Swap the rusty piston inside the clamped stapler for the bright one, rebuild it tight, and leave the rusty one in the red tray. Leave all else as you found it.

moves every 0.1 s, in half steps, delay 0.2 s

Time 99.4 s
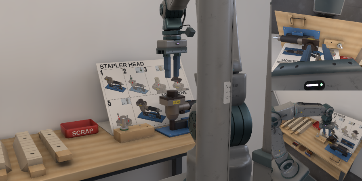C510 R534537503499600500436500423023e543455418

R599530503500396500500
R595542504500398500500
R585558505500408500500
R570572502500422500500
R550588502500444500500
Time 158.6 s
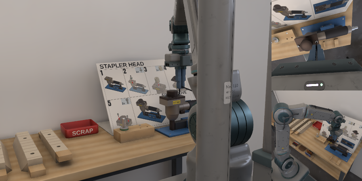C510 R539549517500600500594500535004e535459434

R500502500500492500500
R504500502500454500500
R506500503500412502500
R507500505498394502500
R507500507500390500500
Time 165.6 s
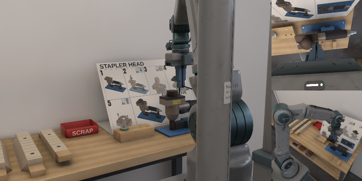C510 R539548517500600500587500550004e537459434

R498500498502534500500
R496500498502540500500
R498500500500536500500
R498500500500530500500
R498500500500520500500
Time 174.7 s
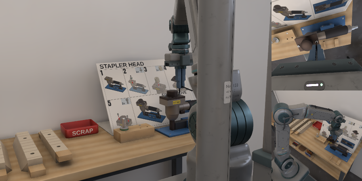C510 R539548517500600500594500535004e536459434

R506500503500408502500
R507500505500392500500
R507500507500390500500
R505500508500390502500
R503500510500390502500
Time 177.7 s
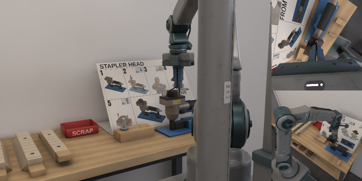C510 R537548517500600500586500449004e548459434

R498494500500510500500
R498490502500526500500
R496492504500562500500
R495496507500596500500
R495498508500612500500
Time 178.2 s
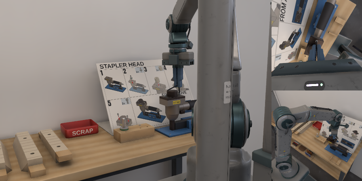C510 R536547517500600500578500437004e547459434

R497500508502616500500
R499500510502616498500
R501500510500616498500
R503500510500618500500
R505500508500618500500
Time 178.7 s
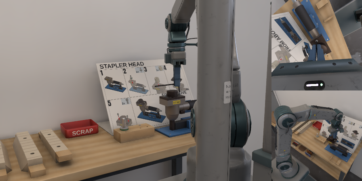C510 R536547519500600500484500401004e545460436

R507500505502616500500
R508500505502616498500
R510500503500616498500
R510500503500618500500
R510500499502618500500
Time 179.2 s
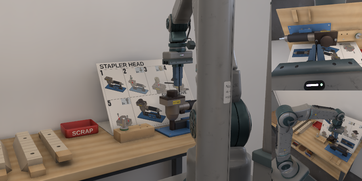C510 R537547521500600500405500470004e542460438

R508498497502616500500
R508498495500616500500
R507500493500616500500
R505500492500616498500
R503500490500618498500
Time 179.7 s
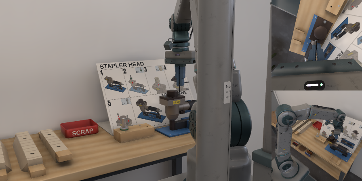C510 R540547521500600500430500571004e540460437

R501500490500618500500
R501500490502616500500
R497500490502616498500
R495500490500616498500e499498492
R493500493500618500500
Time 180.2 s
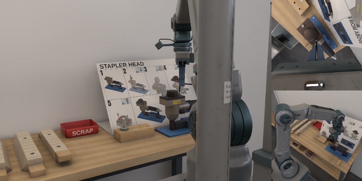C510 R540547518500600500531500595004e538459434

R495500494500610500500
R494500499500568500500
R496502500500524498500
R500502500
R500502500500500500500
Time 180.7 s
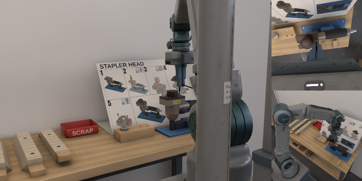C510 R539547517500600500592500539004e537459433

R500506500
R500508500
R500506500
hold
hold
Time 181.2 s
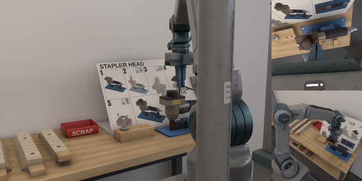C510 R539548517500600500592500538004e537459434

R500504500500488500500
R502502502500476500500
R502502502500474500500
R502500500500482500500
R500500500500508500500
R498500498500534500500
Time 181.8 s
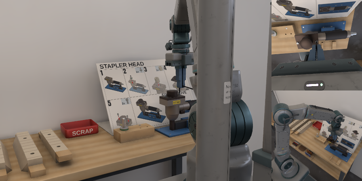C510 R539548517500600500586500552004e537459434

R496500498500540500500
R496498498500536500500
R498498500500530500500
R498500500500520500500
R500500500500494500500
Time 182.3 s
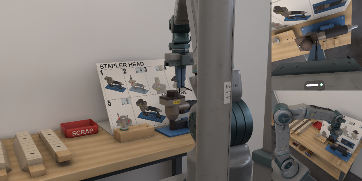C510 R539548516500600500596500526004e537459433

R502502502500470500500
R502502500500474500500
hold
hold
R504500502500452502500
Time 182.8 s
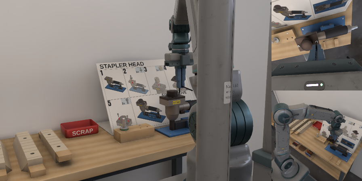C510 R539548516500600500594500535004e537459434

R507500505498402502500
R507500507498384500500
R507500507500384500500
R505500510500384502500
R503500510500384502500
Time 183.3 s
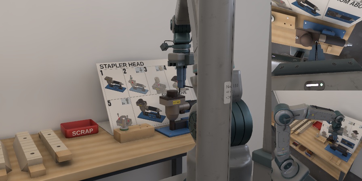C510 R540548518500600499550500586004e539459435

R499500510500384500500
R497500510500382500500
R495500510500382502500
R495500508500384502500
R493500507500384502500
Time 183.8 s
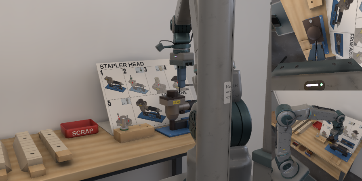C510 R540548520500600499437501578004e541460437

R492500505500382500500
R490500503500382502500
R490500501500384502500
R490500499500384502500
R492500497500384502500
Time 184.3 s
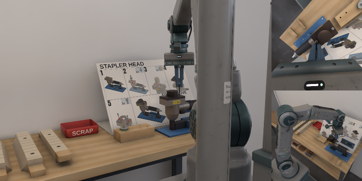C510 R538548521500600499401500490004e543460438

R492500497500382502500
R493500495500382502500
R495500492500384502500
R497500492500384502500
R499500492500382500500
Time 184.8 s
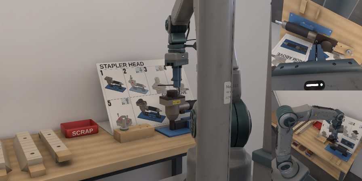C510 R536548520500600499463499407004e545460437

R501500492500390500500
R501500494500432502500
R502500498500476502500
hold
hold
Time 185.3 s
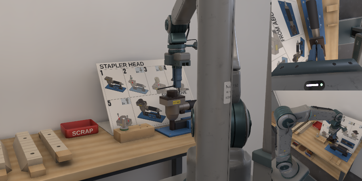C510 R536548518500600500546500411004e546459435

hold
R500494502500510500500
R498488502500520500500
R498482502500530500500
R496478502500542498500
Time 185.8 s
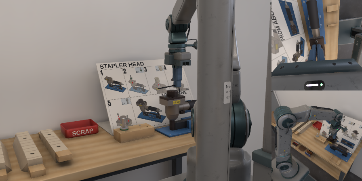C510 R536547518500600500540500408004e546459435

R484474497500568498500
R469476489500594500500
R452486480502608500500
R444496475502614498500
R437502469500614498500
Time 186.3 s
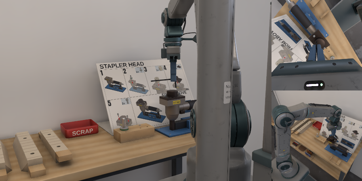C510 R529541516500600500471500404004e543458432

R433502464500614500500
R426506456500612500500
R417512451500610500500
R413514449502608500500
R413512445502606500500
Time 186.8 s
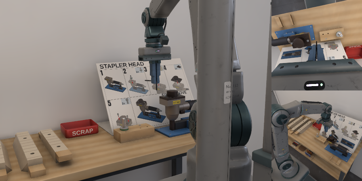C510 R510543505500600500402500478004e538457427

R415514443500606500500
R415516443500604500500
R419532445502598500500
R427552450502586500500
R449578466500560502500e478510526
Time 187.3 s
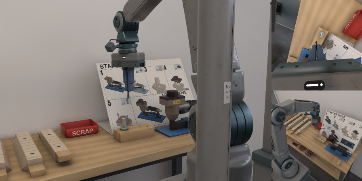C510 R486548490501600500426500568004e533457424

R472596482500536502500e475514540
R489606493e472516547
R496604496500504500500e470520549
R500584500
R502560502
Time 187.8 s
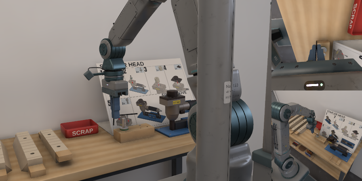C510 R478574485500600499451501587004e526461434

R502538500
R500524500
R500512500
R500504500500500502500
hold
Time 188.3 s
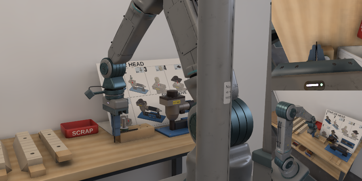C510 R478584485501600500451500587004e522464440

hold
R500502500500500500510
R500502500500500500509
hold
hold
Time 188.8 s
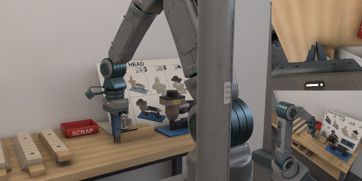C510 R478584485500600500451500587013e522464440

R502492500
R500478500
R502454502
R504428502
R519420510500500500540
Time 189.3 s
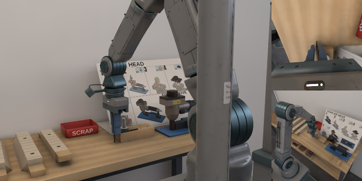C510 R478579485500600500451500587013e524462437

R542426524500500500540
R563442537500500500540
R576456543498502500519
R582464547
R583466549
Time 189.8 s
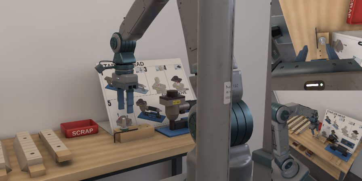C510 R491561492499600500451500587066e533458428

R582468547
R582468547
R582474547
R585484549
R580500547
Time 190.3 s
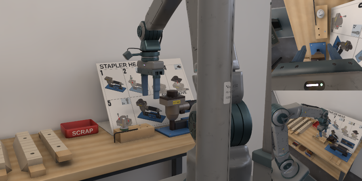C510 R514552505499600500452500588066e538458429

R572514542
R553522529
R527526514
R508520503
hold
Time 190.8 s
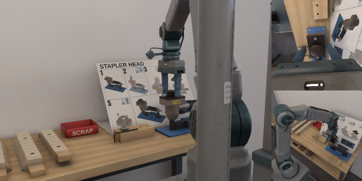C510 R531556515500600500452500588066e541459435

hold
hold
R498500500500500500474
hold
hold
hold
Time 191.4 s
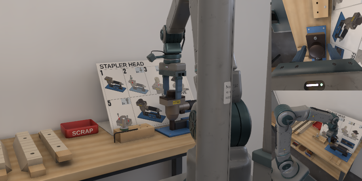C510 R531557515500600500452500588053e540460436

R500496500
R500490500
R500488500
hold
R500496500
R500498500
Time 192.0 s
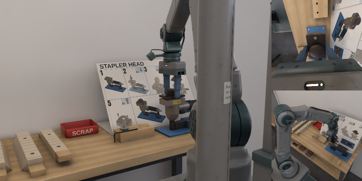C510 R530555515500600500452500588053e541459435

hold
hold
R500484500
R506468497
R529466487
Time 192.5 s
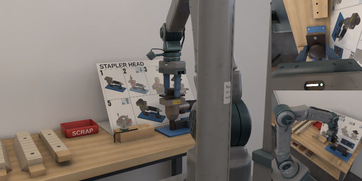C510 R530554515500600500452500588053e541459435

R554474473
R577488463
R591504460
R595522467
R593538482
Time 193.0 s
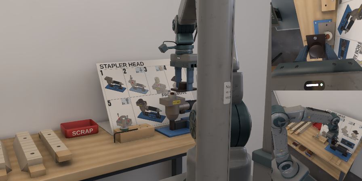C510 R546549507500600500452500588053e544457426

R583556503
R574570520
R565578528
R557582529e528526572
R538586521
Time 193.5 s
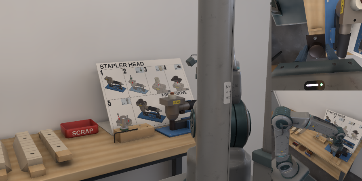C510 R568565508500600500452500588053e549460436

R519586512
R505566506
R500544500
R500528498
R500520500
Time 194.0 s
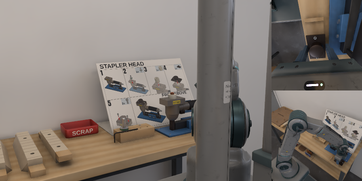C510 R574586511500600500452500588053e554466450

R500510500
hold
hold
R500502500500500500513
hold
hold
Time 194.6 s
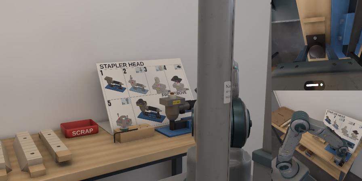C510 R574588511500600500452500588060e554467452

hold
R500490500
R500478500
R498456500
R498430500
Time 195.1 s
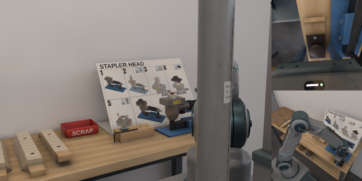C510 R574586511500600500452500588066e554466450

R490414495
R475410488
R458416482
R446424475
R434434476
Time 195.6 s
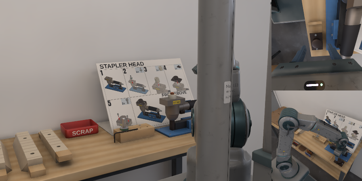C510 R569564509500600500452500588066e549460436

R426440482
R419450497498500500478
R413466514
R408484528
R409496538
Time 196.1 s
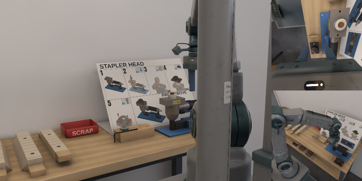C510 R548549507500600500452500588044e545456426

R425510537
R450528527
R473536514
R490536505
R498526500
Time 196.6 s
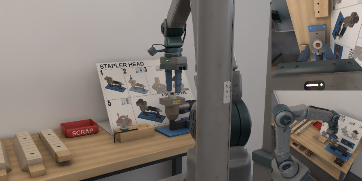C510 R531553515500600499452501588044e541459435

hold
hold
R502500500502500500483
R502500500
hold
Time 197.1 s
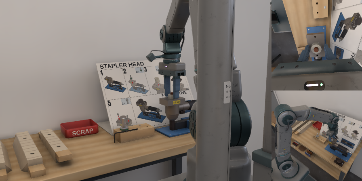C510 R531557515500600500452500588031e540459436

hold
hold
hold
R500484500
R500464500
R494440497
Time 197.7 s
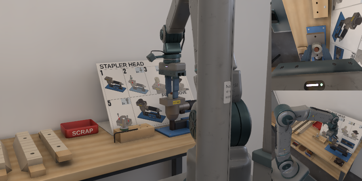C510 R531556515500600500452500588031e541459435

R481430494
R450454480
R419490469
R404516464
R411532466
